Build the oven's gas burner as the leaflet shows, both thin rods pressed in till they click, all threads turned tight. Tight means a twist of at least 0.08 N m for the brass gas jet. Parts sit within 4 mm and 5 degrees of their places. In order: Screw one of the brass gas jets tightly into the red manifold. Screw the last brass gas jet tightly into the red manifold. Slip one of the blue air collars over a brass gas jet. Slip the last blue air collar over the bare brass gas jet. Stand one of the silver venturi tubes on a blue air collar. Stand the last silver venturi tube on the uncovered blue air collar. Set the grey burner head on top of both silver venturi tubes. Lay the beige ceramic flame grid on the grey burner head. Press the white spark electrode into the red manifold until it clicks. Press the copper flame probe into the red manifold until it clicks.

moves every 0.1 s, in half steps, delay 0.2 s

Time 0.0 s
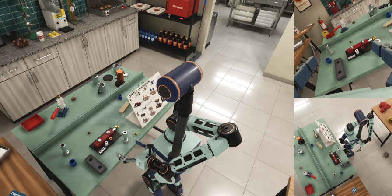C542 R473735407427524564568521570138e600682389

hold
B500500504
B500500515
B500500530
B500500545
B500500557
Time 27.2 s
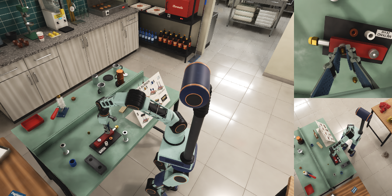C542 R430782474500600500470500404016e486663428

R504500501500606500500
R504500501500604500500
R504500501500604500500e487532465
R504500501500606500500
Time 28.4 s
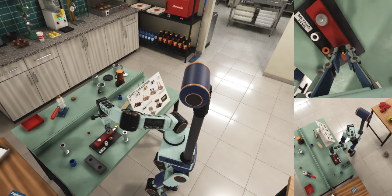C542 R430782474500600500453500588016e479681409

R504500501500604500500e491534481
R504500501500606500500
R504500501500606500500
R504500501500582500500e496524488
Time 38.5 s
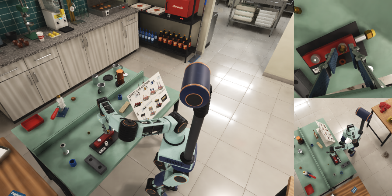C542 R430780475500600500572500570033e477691402

R469472506500420500500
R461484509500406500500e494480531
R461494507500402500503e490488532
R463500507500404500500e492488529
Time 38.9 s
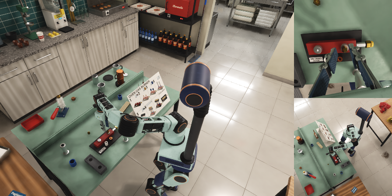C542 R427773475500600500544500590033e478686406

R465500509500404502500e492486531
R467500507500402502500e494486531
R471502506500402500500e494488531
R469504506502402500500e494490531
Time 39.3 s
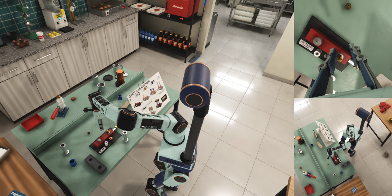C542 R418772477500600500464500593036e476684413

R469504506500404502504e494490531
R470504504500404500500e492492531
R471504506500404500500e492494531
R471506506500404500500e492498531
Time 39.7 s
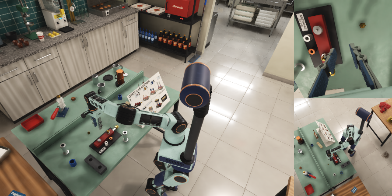C542 R411773479500600500411500545040e474682420

R471506506500402502500e492500531
R471506506500402502500
R471508506500402500500
R469510506500404500500
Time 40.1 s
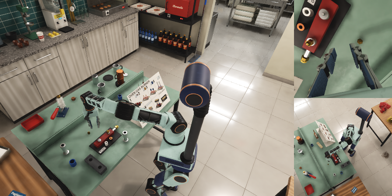C542 R405774480500600500404500474040e472682427

R469512506500404500500
R469512506500404502500e488514528
R469514506500404502500
R466518505502402500500
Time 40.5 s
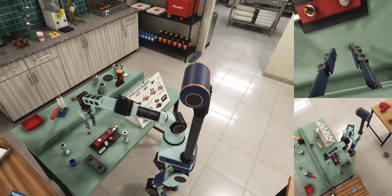C542 R398777481501600500446500416040e470683436

R467522507502404500500
R475528505500418502500
R482532504500436502500
R490524501500464500500
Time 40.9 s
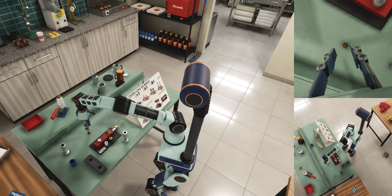C542 R391781483501600500515500401040e466688443

R496514501500488500500
R500508500
hold
hold
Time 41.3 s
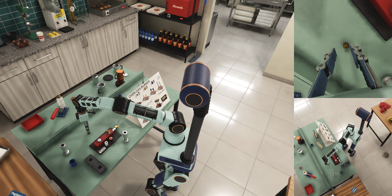C542 R389785483501600500537500407040e465691446

hold
R501504496500504500500
R501512492500510500500
R503520490500514500500
R503526490500516500500e496512482
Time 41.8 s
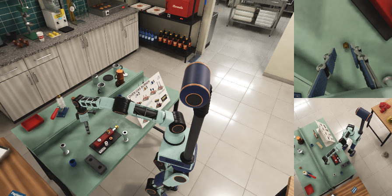C542 R389786483500600500535500406040e465691446

R501528492500512500500
R499530496
R500524500
R500514500
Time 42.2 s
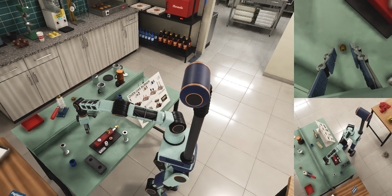C542 R390790481500600500527500404040e464693443

R500506500
hold
R500502500500500500460
hold
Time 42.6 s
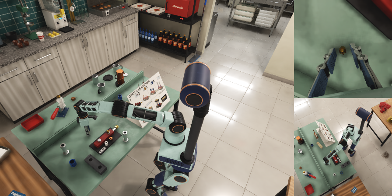C542 R389795481500600500526500403040e463695443

R500500500
hold
hold
hold
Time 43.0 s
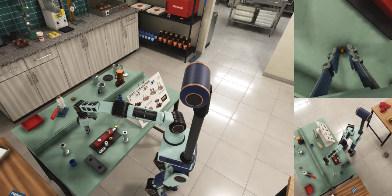C542 R389795481500600500526500403017e463695443

hold
hold
R500494500
R502488500500498500500
R506472497500486500500
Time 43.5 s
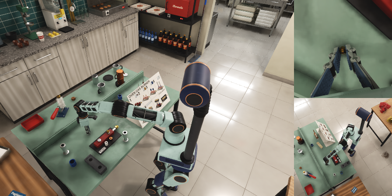C542 R389795481500600500526500403016e463695443

R509460491500468500500
R518452481500440500500
R529454474500416500500
R534460469502406500500e535440487
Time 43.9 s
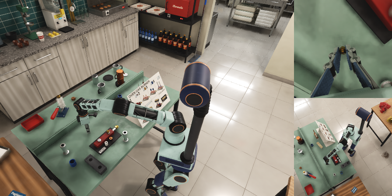C542 R391788479500600500542500409016e465690443

R536468469502404500500e533446489
R534472469500404498500e532452496
R532474471500402498500
R532478471502402498500
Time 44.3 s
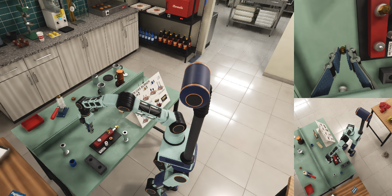C542 R398780473499600500591501458016e472677441

R534478469502404500500
R536480467500402500500
R538482467500402498500e535462507
R542486464500404498500e535464503
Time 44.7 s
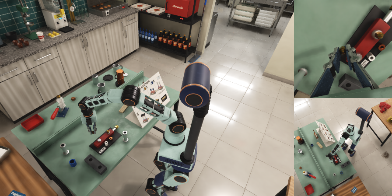C542 R406775466499600500595500530016e480667442

R543492460500408498500e537466505
R536504469500428500500e526478511
R522518481500450500500e511490521
R509518491500474498500e501498522
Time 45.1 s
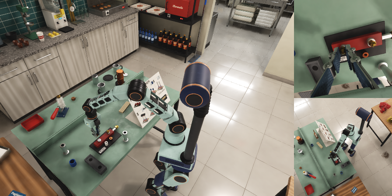C542 R414773458500600500554500584016e488659443

R502512498e496502515
hold
R500502500
hold
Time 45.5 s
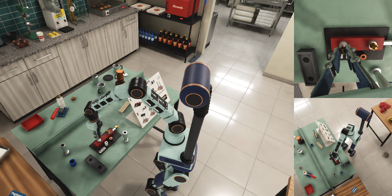C542 R416776456501600500539500592016e489658447

hold
R500506500500500502500
R500512502e499502510
R500516502e498504514
R502516502e496504513
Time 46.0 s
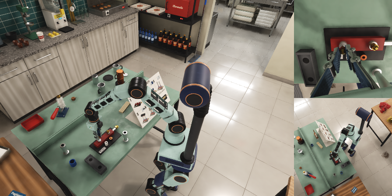C542 R416777456500600500539500592016e489658447

R502516500e495504511
R500514500500500502500e495504511
R500510500e497504510
R500506500e497502510
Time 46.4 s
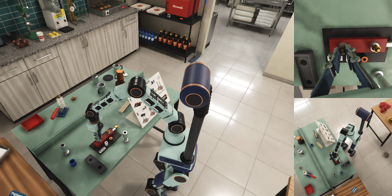C542 R417780456500600500539500592016e488659450

hold
hold
hold
R500502500500544500500
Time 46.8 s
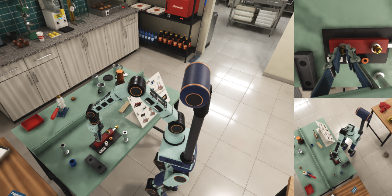C542 R417782456499600500539500592016e488659452

R500502500498590500500
R500502500498608500500
R500502502498606500500
R500502502498608500500e495506466
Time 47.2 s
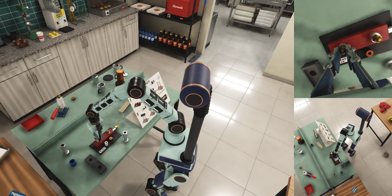C542 R417782456499600500574500568016e487659449

R500502502498608500500
R502502502498608500500
R502502502498608500500
R502502502498608500500e495508464
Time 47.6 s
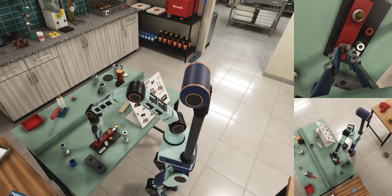C542 R416782456499600500600501493016e487660442

R502502502498606498500
R502502502498608498500
R504502501498608500500
R504502501498610500500e497514462
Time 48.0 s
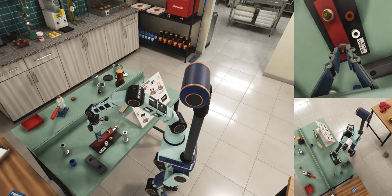C542 R416782456499600500564500423016e486662435

R504502501498608498500
R504502499498606498500
R504502499498608498500
R504502499498608498500e493520465
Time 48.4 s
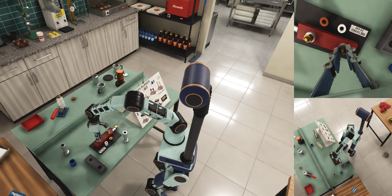C542 R416782457499600500488500401016e485664427

R504502499498608498500
R504500499496606501500
R504500499496606501500e495522466
R504500497498608500500
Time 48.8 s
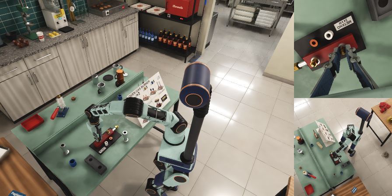C542 R416782457499600501426500433016e484668420

R504500497498608498500
R504500497498608500500
R504500497498608500500e494528471
R502500498498608500500
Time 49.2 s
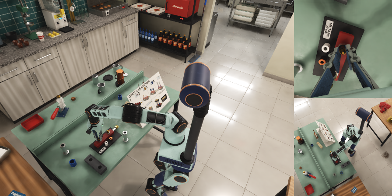C542 R416782457499600500401499517016e483673413

R502500498498608500500
R502500498498606500500e495530475
R502500498498606500500
R502500500498608500500
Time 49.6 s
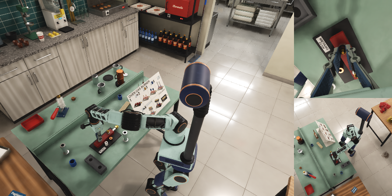C542 R416782457500600500445500583016e482679407

R502500500498608500500e495530478
R502500500498608500500
R502500500498602500500
R502500500498564500500
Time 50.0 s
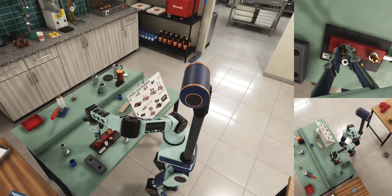C542 R416782457499600500521500598016e481685402

hold
hold
hold
R502500502500500500513
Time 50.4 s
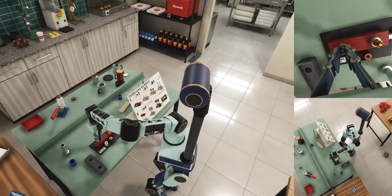C542 R416782456499600500557500582016e480689400

hold
hold
hold
R500502500500476500500e498498502
R500500500500434500500
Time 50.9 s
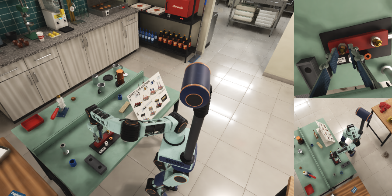C542 R417782457499600500557500582030e481689400

R500500500500404500500
R498498500500396500500e504474518
R498500500502396500500
R500500500502396500500
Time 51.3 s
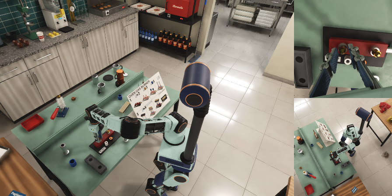C542 R417782457499600500519500598030e481685402

R500498500502394500500e505472522
R500498500502394500500
R500500498500396500500
R500500500500396500500e505476525
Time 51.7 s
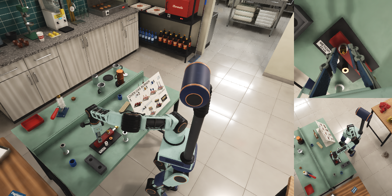C542 R417782457500600500443500582030e482680406

R500500502500396500500
R500500500502396500500
R500498500502396500500
R500500500500396500500e504478528
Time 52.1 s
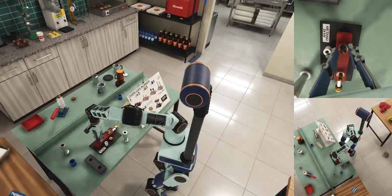C542 R417782457500600500402500518030e483674412

R498500500500396500500
R500500500502396500500
R500500500502396500500
R500500500500396500500
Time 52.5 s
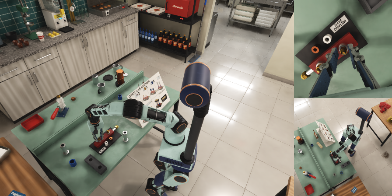C542 R417782457500600500418500443030e484669419

R500500500500396500500e504484530
R500500500502396500500
R500498498502398502500
R500498500500398500500
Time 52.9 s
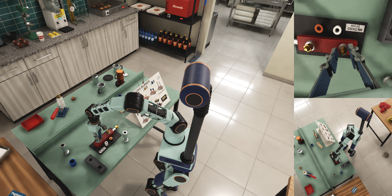C542 R417782457500600500482500402030e485665426

R500500502502396500500e504492530
R500502500502394500500
R502500498502396500500
R500498500500396500500
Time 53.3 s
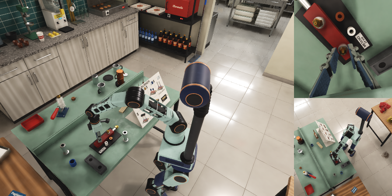C542 R417782457499600500556500417030e486662433

R500500500500396500500e502494530
R498500500502396500500
R500500500502398500500
R500500500500396500500
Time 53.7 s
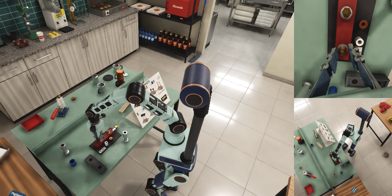C542 R417782456500600500596500472030e487661440

R500500500500396500500
R500500500502396502500e504496526
R500500500502420502500
R500502500500462500500
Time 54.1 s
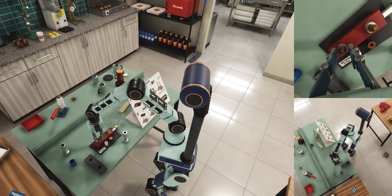C542 R417782457500600500582500557030e487660447

hold
hold
R500500500500500500500
R500500500500500500471
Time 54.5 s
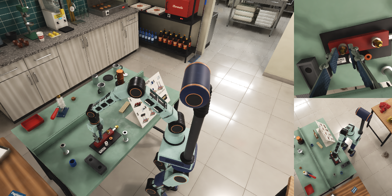C542 R417782457499600500557500582030e487660450

hold
hold
hold
hold
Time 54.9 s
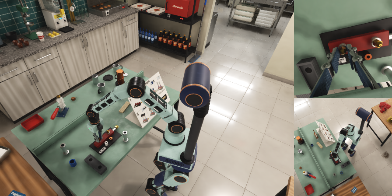C542 R417782457499600500557500582023e487660450

hold
R500500500500524500500
R500500500498564500500
R500500500498594500500
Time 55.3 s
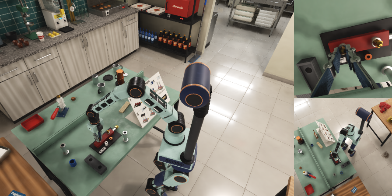C542 R417782456499600500557500582016e487660450

R502500500498602500500e497502466
R502500502498604500500
R502500502498604500500
R502500502498604500500
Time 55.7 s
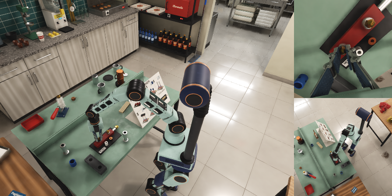C542 R416782456499600500597501526016e487660444

R502500502498606500500e497508466
R502500502498604500500
R502500502498604500500
R502500502498604500500
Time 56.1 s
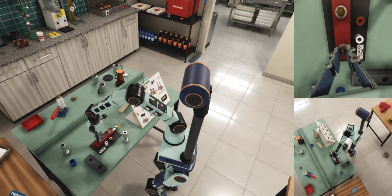C542 R416782456499600500587501450016e486661438

R502500502498606498500e495512464
R502500502498604498500
R504500499498606500500
R504500499498604500500
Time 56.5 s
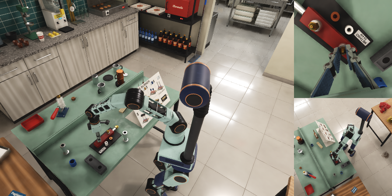C542 R416782457499600500526500403016e485663431

R504500499498604498500e495518464
R504500499498604498500
R504500499498604498500
R504498499498606500500
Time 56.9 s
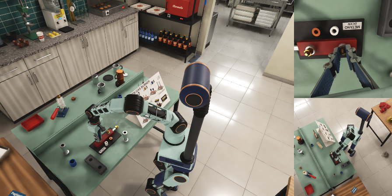C542 R416782457499600500450500413016e485666423

R504498499498604500500e495522466
R504498499496604501500
R504498499496604501500
R504498499498604500500e494526471
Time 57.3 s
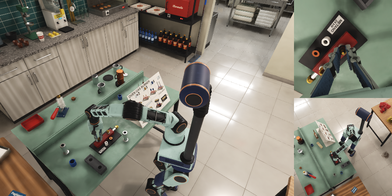C542 R416782457499600500403500474016e484671416

R504498499498604500500
R502498500498606500500
R502498500498604500500
R502498500498604500500e494530473
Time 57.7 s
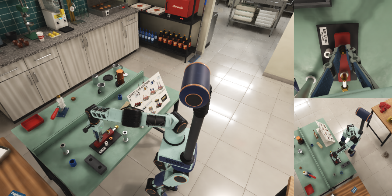C542 R416782457499600500409499542016e482676410

R502498500498604500500
R502498500498604500500
R502498500498604500500
R502498500498604500500e495532478
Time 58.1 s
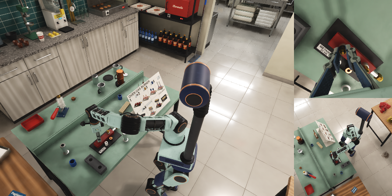C542 R416782457499600500474500597016e481682404

R502498500498604498500
R502498500498580498500
R502498500500540500500
R502498500500510500500
